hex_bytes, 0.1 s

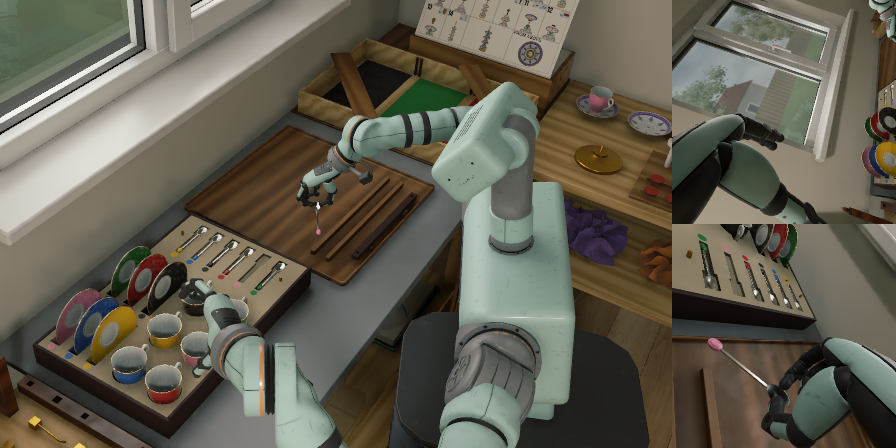R 36 1173 1462, 2 100 0, -100 2 -9, 4, tips 15 26 91, 15 49 92, 5 38 53. L -123 808 742, -54 77 34, 18 50 -85, 81, tips 13 10 103, 18 -89 104, 3 -90 105. Camera 1259, 4 64 77, 100 -7 0

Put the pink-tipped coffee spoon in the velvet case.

90E8B37E780580395BFFF800800800800800800800800800800800800800800800000800800800800800800800800800
